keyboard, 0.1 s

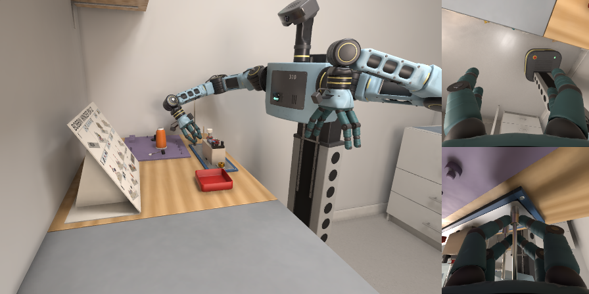R -114 360 1330, 60 78 -17, 27 0 96, 9, tips 19 -13 130, 19 12 130, -19 4 130, -19 -6 130. L 307 187 725, 0 100 0, -51 0 86, 112, tips 19 66 131, 19 -66 131, -19 -66 131, -19 66 131. Base. Camera 406, 1 29 96, 100 -2 0

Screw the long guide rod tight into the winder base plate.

R> a1 e4 x9
